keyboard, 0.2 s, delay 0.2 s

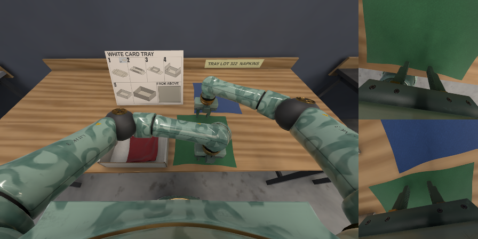R 131 538 413, -2 100 0, 100 2 -6, 45. L 114 537 172, 0 100 -1, 100 0 -5, 46. Base. Head 0 54. Camera 570, 0 81 58, 100 0 0

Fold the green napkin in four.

R> a1 f3 w1 L> f3
